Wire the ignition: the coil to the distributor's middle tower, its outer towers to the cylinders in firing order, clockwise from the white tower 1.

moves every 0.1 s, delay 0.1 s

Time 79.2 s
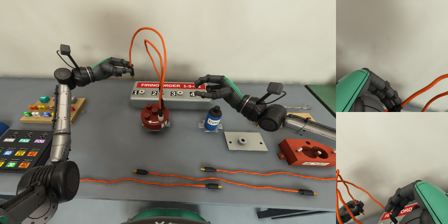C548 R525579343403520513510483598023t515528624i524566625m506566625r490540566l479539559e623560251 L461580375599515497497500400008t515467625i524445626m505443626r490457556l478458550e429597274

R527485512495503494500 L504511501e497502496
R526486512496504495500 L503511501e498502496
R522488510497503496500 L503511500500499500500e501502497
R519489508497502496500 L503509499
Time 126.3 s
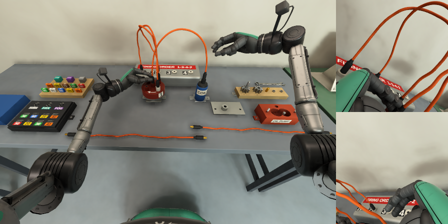C548 R545567386412548497494496600024t515527624i524566626m506566625r490540566l478539560e585578285 L478598388599512502499516401006t517469625i525450626m507448626r490457556l478458551e434594280

L501515498502501501500
L501517499502501501500
L502519499502500502500
L502521498502500502500
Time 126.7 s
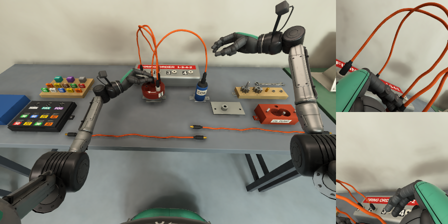C548 R544567386412548497494496600024t515527624i524566626m506566625r490540566l478539560e585578286 L478598388599511502499522402005t519468625i526448626m507447626r490457556l478458551e434594281

L503522498502500502500t502456477i491524488m497523486
L503523498501501502500t500462482i491523489m497521488r500500501
L503523497t498469486i492522491m497519490l501501501
L503521497t496475490i492521492m498517491r500501502l501501502
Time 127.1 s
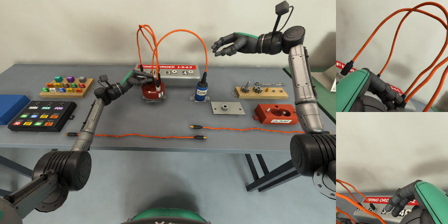C548 R544567386412548497494496600024t515527624i524566626m506566625r490540566l478539560e585578285 L478600388599511503500526404004t523464624i527443627m507446627r490457556l478458551e436594281

L504522497t494481493i493519493m498515493r500501502
L504523497t492486496i492517495m498513494r500501502l500501502
L504523496498501503500t490491498i491514496m498509496r500501503l500501502
L505525496t490490497m496510495l500501503
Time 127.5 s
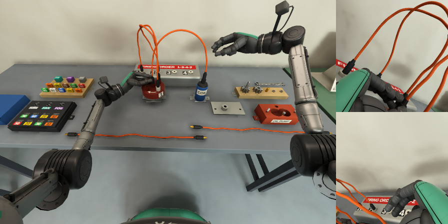C548 R544567386412548497494496600024t515527624i524566626m506566625r490540566l478539560e585578286 L477602388599510503500527404005t526463625i530441628m509445628r490459559l478459553e436593282

L505527497i492517495m497512495r500500502
L505527498t492493498i491518495m498512495r500500502
L506527498l501500501
L501502504499500500500
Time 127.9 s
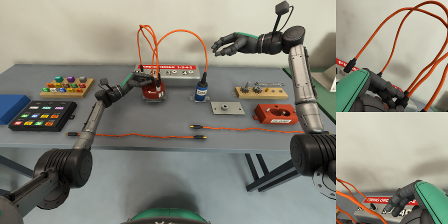C548 R545567386412548497494496600024t515527624i524566626m506566625r490540566l478539560e585578286 L477604388599511504501527404004t522460624i531438628m508443629r490459562l478460556e437593283

hold
hold
Lt497490496i498508497m499505497
Lt497491497i498508497m499505497
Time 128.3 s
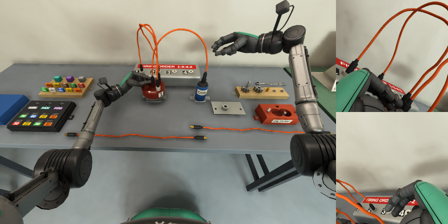C548 R545567385412548496494496600024t515527624i524566626m506566625r490540566l478539560e585578285 L476603388599510504501527404000t519464625i525449626m507450626r491459562l479460556e436593281

hold
hold
R504498498501501498500 L503501499i497507498m499504498r499500501l500500501
R507495496502502496500 L502501499501500500500t497496498i499501499m500498499r500500502
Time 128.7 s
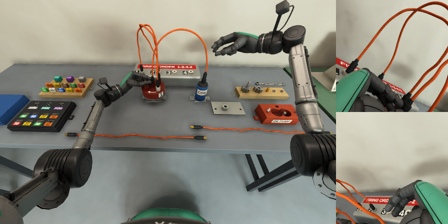C548 R545567385412548497494496600024t515527624i524566626m506566625r490540566l478539560e585578285 L477603388599510504501527404000t519464625i526449626m506450626r490459562l479460556e436593282

R513489492503503493500 L500501501501500499500t496504499i499491500m500489499r500500502l500500502
R517486489504504490500 L498501502502500499500t497508499i499484500m500484500r500500502
R521482487506505488500 L492499503502499499500t498509500i499484499m500485500r500500502
R522480486506505486500 L484496502501499499500t497509501i499490500m500493501l500501501
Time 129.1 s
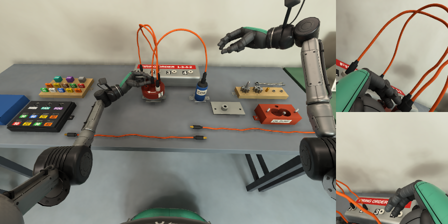C548 R550563382418558503498492600024t515527624i524566626m506566625r490540566l478539560e589578283 L476603389600509504501529404013t517467624i524440625m506438625r490459565l479460559e436591283

R523478485506506485500 L476486500t497507501i500497500r500501501
R522477484507506485500 L471472499501499500500t499502500
R522478484507506486500 L467459495502497505500t500499500
R523479484506505486500 L465448490502495510500t500498500
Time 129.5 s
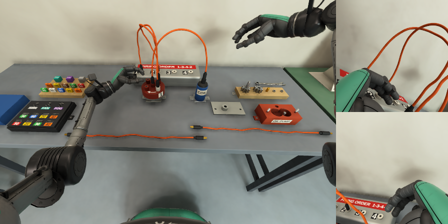C548 R560554377432572516504481598024t515527624i524566626m506566625r490540566l478539560e597576278 L466595389599509506503530405025t515474624i524434625m506434626r490460566l478461559e433591282

R523480484506505485500 L463442484503492516500
R521480484507506485500 L462439481504489521500e451498475
R516484485507506485500 L462438478505488524500
R510487485506506486500 L463438477506487526500
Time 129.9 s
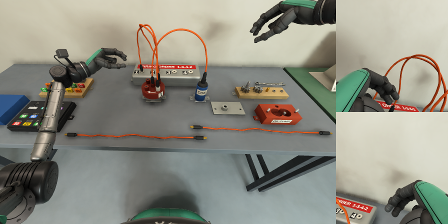C548 R570547371450582528507471595024t515527624i524566626m506566625r490540566l478539560e604572274 L451574383593532519507535406024t515473624i524434625m506434626r490460566l478461559e418593273

R504492486506506486500 L465441477506487526500
R500497486506506486500 L468445477506487526500
R497500486507505485500 L475456478505487526500
R497500486507506485500 L484468478505487527500
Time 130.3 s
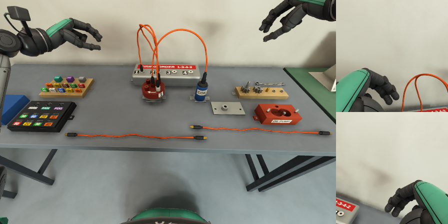C548 R572544366469587540508461592024t515527624i524566626m506566625r490540566l478539560e609571269 L436552374570561538509545411024t515473624i524434625m506434626r490460566l478461559e398584266

R496500486506506485500 L494481478505487527500
R496500486506506486500 L501491479505487527500
R496500487506506486500 L505498480505487527500
R496501487506506486500 L506500480505487527500
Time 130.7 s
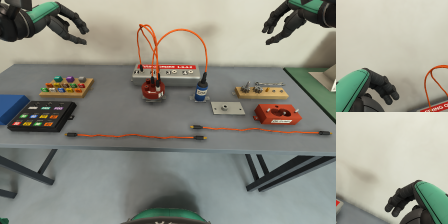C548 R572544361491586550506450587024t515527624i524566626m506566625r490540566l478539560e612571264 L433546366535578552507553416024t515473624i524434625m506434626r490460566l478461559e389576261

R496501488506505486500 L505500481505487525500
R497501489505504488500 L504500483504488522500
R498500492504503491500 L503500488503492516500
R498500495503503494500 L502500493501495511500
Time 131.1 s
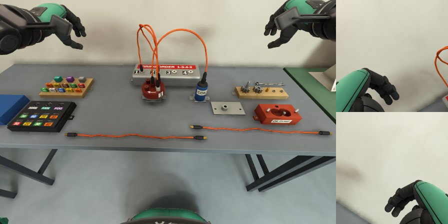C548 R571544356509582557503443582024t515527624i524566626m506566625r490540566l478539560e614570261 L433546359498580560502560420024t515473624i524434625m506434626r490460566l478461559e386572260

L501500497
L500500499500499502500
hold
hold
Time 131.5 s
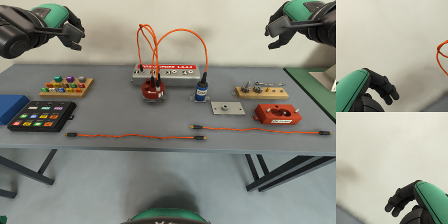C548 R571544356514580558502441581024t515527624i524566626m506566625r490540566l478539560e615570260 L433547358491579561501561421024t515473624i524434625m506434626r490460566l478461559e385571261

hold
B500498500
B499491500
R501500499 B498480500
B496469500
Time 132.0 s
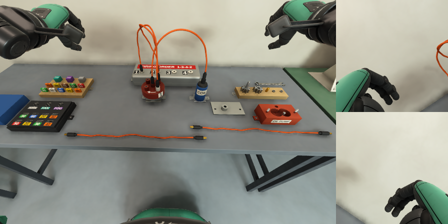C548 R571544356514580558502441581024t515527624i524566626m506566625r490540566l478539560e616570260 L433547358491579561501561421024t515473624i524434625m506434626r490460566l478461559e386571260

B495459500
R506501499 B494452500
B494447500
B494446500
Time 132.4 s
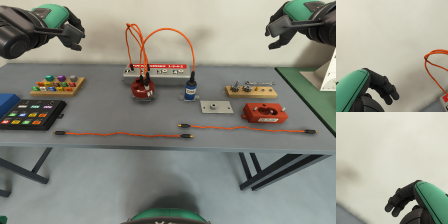C548 R571544355514580558502441581024t515527624i524566626m506566625r490540566l478539560e615570260 L433547358491579561501561421024t515473624i524434625m506434626r490460566l478461559e386571261

B494445500
B494447500
B494451500
B495459500
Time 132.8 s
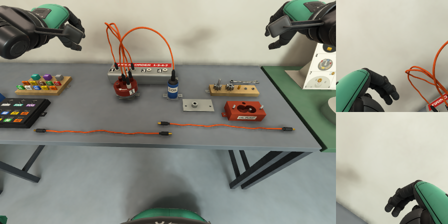C548 R571545355513580558502441581024t515527624i524566626m506566625r490540566l478539560e615570260 L433547358491579561501561421024t515473624i524434625m506434626r490460566l478461559e385571261

B496467500
B498477500
B499487500
hold
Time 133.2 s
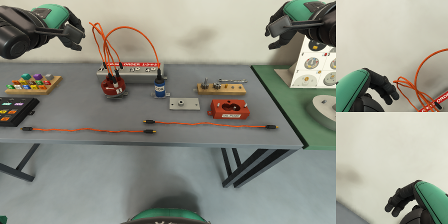C548 R571545355513580558502441581024t515527624i524566626m506566625r490540566l478539560e614570260 L433546358491579561500561421024t515473624i524434625m506434626r490460566l478461559e384571261

hold
hold
hold
hold
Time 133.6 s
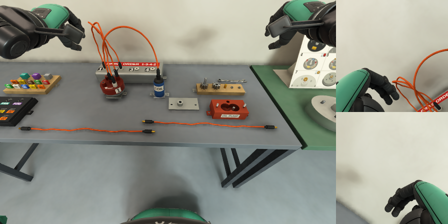C548 R571544355513580558502441581024t515527624i524566626m506566625r490540566l478539560e615570260 L433547358491579561501561421024t515473624i524434625m506434626r490460566l478461559e386571261

hold
hold
hold
R500500499t500499500i500501500m500501500 L500501499
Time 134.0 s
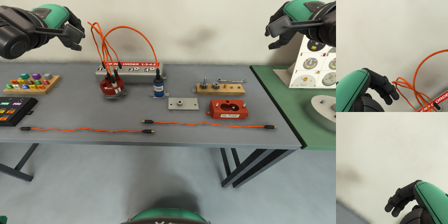C548 R571545355513580558502441581024t515527624i524566626m506566625r490540566l478539560e614570260 L433547358491579561501561421024t515473624i524434625m506434626r490460566l478461559e385571261

R504506498498500500500t500497500i500503500m500503500 L506505498498500500500t500503500i500497500m500497499
R509513495494500500500 L513512496494500500500
R518525491489500500500 L525523493489501501500m500498500
R526536488484501501500 L535533490484501501500
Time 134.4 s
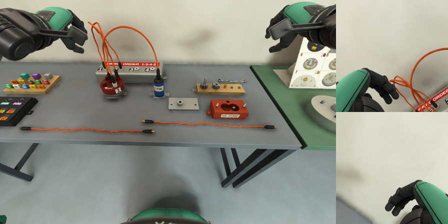C548 R573547355514582556502444583028t515525624i524569626m506568625r490540566l478539560e616570258 L435549357491581558501558419028t514475624i524432625m506432625r490460566l478461559e387572262

R532546485481501501500 L544542488481501502500
R535551483479501501500 L548546487479501502500
R535553483478501501500 L550548486478501502500
R535552483478501501500 L549548486478501501500
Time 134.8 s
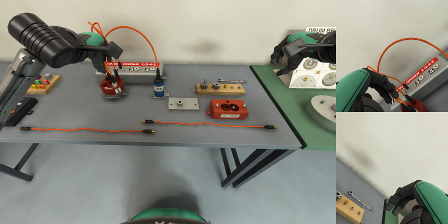C548 R584565348513593534503466594030t515524624i524569626m506569625r490540566l478539560e620569247 L451565352490592537498537407029t514475624i524431625m506431625r490460566l478461559e396576272

R531551485481500501500 L545549487480501501500
R527550487485500500500 L540549489483501501500
R521548490490501500500 L530548491488501501500
R516546492494501500500e498508483 L522547493493501501500
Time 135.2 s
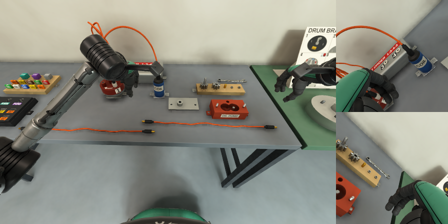C548 R597586341512599508504491600030t515524624i524569626m506569625r490540566l478539560e622569239 L470585346488599510497510401029t514475624i524431625m506431625r490460566l478461559e410582280

R511545493 L515547494e502513488
R509544494 L511547495e499512486
R508540495 L509543496
R508536496 L508538497
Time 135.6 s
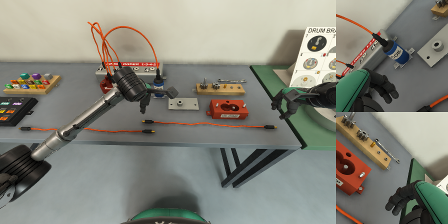C548 R603605338512599503505497600030t515524624i524569626m506569625r490540566l478539560e620573232 L477604343487599504496503400029t514475624i524431625m506431625r490460566l478461559e413588277

R506527497 L507528498
R504518498 L504519498
R502508499 L502508499
hold
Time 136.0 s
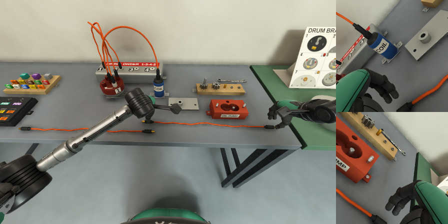C548 R605617336512599503505497600030t515524624i524569626m506569625r490540566l478539560e618577229 L480617342488599504496503400029t514475624i524431625m506431625r490460566l478461559e413591273

L500500500
hold
hold
R499502501 L500501502
R498504503 L501504503
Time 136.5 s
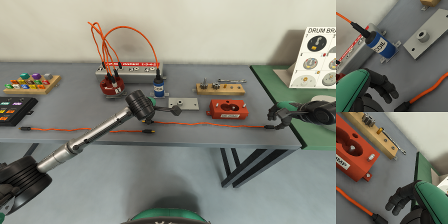C548 R606617336512599503505497600030t515524624i524569626m506569625r490540566l478539560e618577228 L480617342488599504496504400029t514475624i524431625m506431625r490460566l478461559e413592272

R498509505 L502508505
R498512507 L502511506
R498514506 L501513506
R498514505 L501513504500500499500
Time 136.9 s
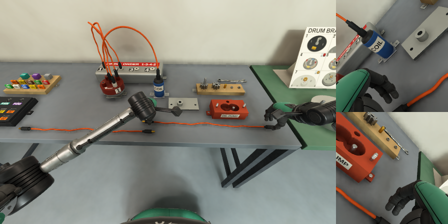C548 R605621338512599503505497600030t515524624i524569626m506569625r490540566l478539560e617578230 L481621344488599504496503400029t514475624i524431625m506431625r490460566l478461559e414592273

R499513502 L501512502
R500511501 L500510500
R500508500 L500507499
R500505500 L500505499
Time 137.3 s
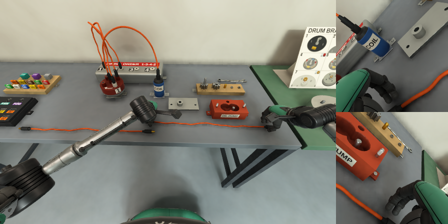C548 R604626339512599503505497600030t515524624i524569626m506569625r490540566l478539560e616580231 L481626345489599504496503400029t514475624i524431625m506431625r490460566l478461559e415593272

hold
Lt501500500
hold
Lt502500500
hold
R500500500
R500501500
Lt503500501
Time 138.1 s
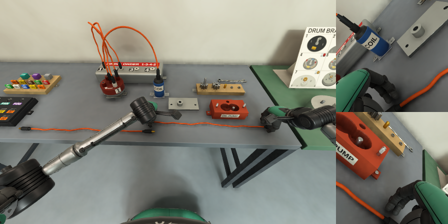C548 R604627339512599503505497600030t515524624i524569626m506569625r490540566l478539560e615581231 L481626345489599504496503400029t514475624i524431625m506431625r490460566l478461559e415593271

R500502500
R500503500
L500503500t503500500
R500504500
Rt501500501
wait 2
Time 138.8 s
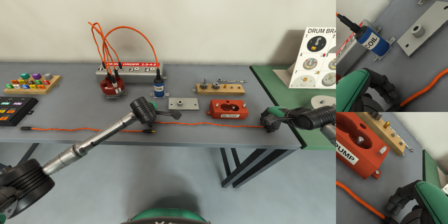C548 R604627340512599503505496600029t514525624i524569626m506569625r490540566l478539560e615581231 L481626345489599504496504400029t515475624i524431625m506431625r490460566l478461559e415593272

R501504501
Rt502500500
Rt501504500i500497500m500498500 Lt502497500i500502500m500503500
R502503501t501506500i500494500m500496500 L500502501t501495500i500505500m500505500
R503501501 L499502502m500505500
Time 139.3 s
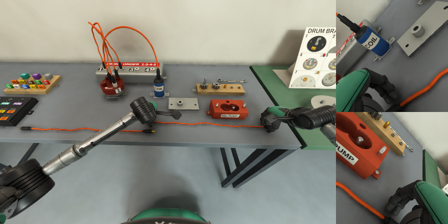C548 R604627340512599503505497600028t515525625i524567626m506568625r490540566l478539560e615581231 L481626345489599504496503400027t515475624i524432625m506433625r490460566l478461559e415593272

Rt500507500i500494500m500496501 Lt500495500i500505500m500505500
Rt500506500i500494500m500496501 Lt500495500i500505500m500505500
Rt500506500i500494500m500495500 Lt500494500i500505500m500505500
Rt500507499i500494499m500494499 Lt501493500i500505500m500506500
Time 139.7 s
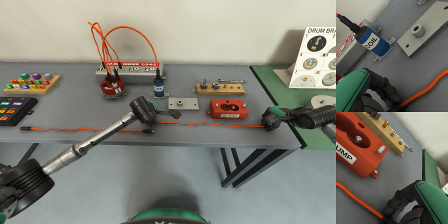C548 R605627340512599503505497600015t515531625i524560626m506563626r490540566l478539560e615581231 L481626345489599504496503400017t514471625i524439625m506439626r490460566l478461559e415593272

R500502501t500502499i500494499m500494499 Lt501493500i500505500m500506500
Rt501507498i500497499m500498499 Lt501497499i500505500m500501499
R500503501t502518494i498494498m500495497r500500498l501501498 Li500505500m500500499
Rt503527490i498491496m499491495r500500497 Lt501495499i500504500m500502499
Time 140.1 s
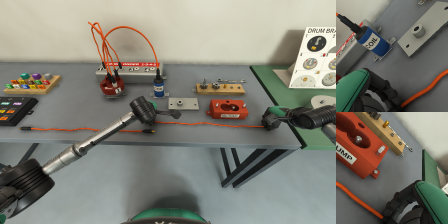C548 R605627340512599503505497600011t515532625i524556625m506559625r490540566l478539560e615581231 L481626345489599504496503400012t515470625i524445626m507442626r490460566l478461559e415593272

Rt504528488i497489495m499489494r500500497l501501497 Lt501484496i499504498m499507497r500500499l500500499
Rt503527489i498488495r500500497 Lt502475492i497508496m499512495r500500497l501500497
Rr500500497l500500498 Lt504469488i497511494m499514493
Rr500500497l500500498 Lt504470488r500500497l501499497
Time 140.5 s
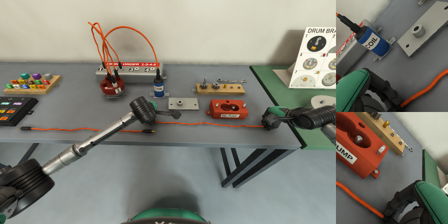C548 R605628340512599503505496600008t514535624i524556625m506559625r490540562l479540556e615581231 L481626346489599504496504400009t514468625i524445625m506443626r490460564l479461557e415593272

Rr500500497l500500498 Lr500500497
R500501501 Lr500500497l501499498
R500499501r500501497l500501498 L500500501r500500497l500500498
R499495501 L501496501
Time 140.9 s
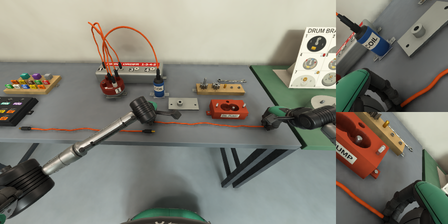C548 R605627340512599503505497600008t514534624i525556625m506559625r490540559l479540554e615581231 L481626345489599504496504400008t515467625i524446625m507443625r490460561l479460555e415593272

R495486501501500501500 L501487501500500499500r500499497l500500498
R491477501501500502500r500501499l500501498 L500477501500499497500
R485467501501501505500 L496466501501499494500e493492505
R479460502501501508500 L494457501501498491500r499499499l500499499e489490505
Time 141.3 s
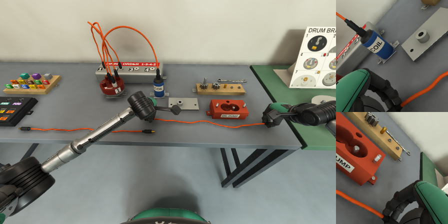C548 R602621340510599504505496600008t514535624i525556625m506559625r490542557l478541551e616580231 L481620345491600504497503400008t515467625i524445625m507443626r491459557l479460552e415593272

R474454503501501511500r499501499 L490450502501498488500
R472452504501501512500 L489447502500498486500
R472451504502501513500 L487447503501497484500r500499499l500499499
R472452504502501514500 L487450503501497483500
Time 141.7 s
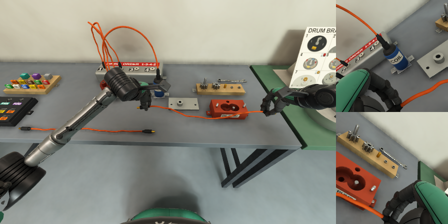C548 R592603341496600505508495600008t514535624i525556625m506559625r490543556l478542551e617579235 L478600346508600505500505400008t515467625i524445625m507443626r490459557l478459552e410589274

R473454503502502516500 L486455502501497483500
R474456503502502518500 L485458502501497482500
R475459504503502519500 L485460502501497482500
R476459504503502519500 L484461502501497481500
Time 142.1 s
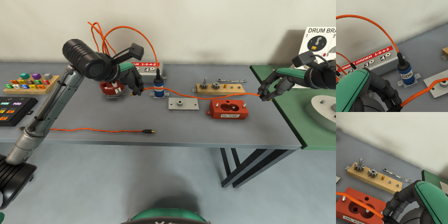C548 R580584343474596508511494599008t514535624i525556625m506559625r490543556l478542551e616579243 L473582347532595508506506400008t515467625i524445625m507443626r490458556l478458551e407587273

R476460504503503520500 L484462502501497481500
R477460504503503520500 L484463502501497481500
R476461504503502520500 L485463502501497481500
R476460504503502520500 L485462502501497481500
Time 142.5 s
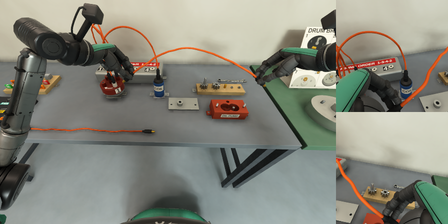C548 R569567345449585514517494598008t514535624i525556625m506559625r490543556l478542551e613580250 L467566348555583511512506401008t515467625i524445625m507443626r490458556l478458551e405587271

R476461503503502520500 L485462502501497481500
R476461503503502521500 L485463502501497481500
R476461504503502521500 L485463501502497481500
R476462504503502520500 L485463501502497481500
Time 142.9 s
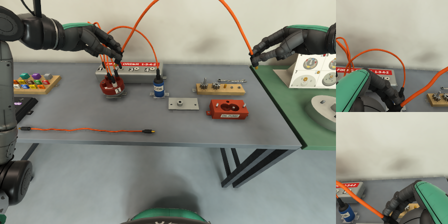C548 R559551346428567518521496598008t514535624i525556625m506559625r490543556l478542551e609582257 L462550349574565515517503402008t515467625i524445625m507443626r490458556l478458551e406588271

R477465504503502518500 L486466502501497483500
R479469503502502516500 L488470502500497485500
R485476502501502513500 L492477501501498488500
R490484501501501508500 L495485500501498492500
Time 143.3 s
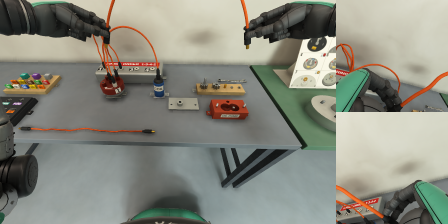C548 R549536348415547522524499597008t514535624i525556625m506559625r490543556l478542551e603583264 L457536350586547520522500402008t515467625i524445625m507443626r490458556l478458551e409588274

R496492501501501504500 L498493500500499496500
hold
hold
hold
hold
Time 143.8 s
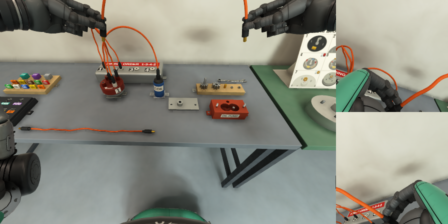C548 R547533348413543523526500597008t514535624i525556625m506559625r490543556l478542551e602583267 L456533350588542521523500403008t515467625i524445625m507443626r490458556l478458551e410588274

B503504500
B509512500
B516523500
B522532500
B527540500
